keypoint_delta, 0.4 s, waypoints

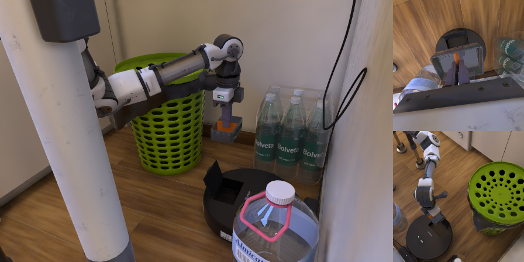R 77 406 769, 0 100 0, 42 0 91, 5. Camera 745, -2 49 87, 100 4 0

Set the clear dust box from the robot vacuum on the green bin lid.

R461351556502501505498501496
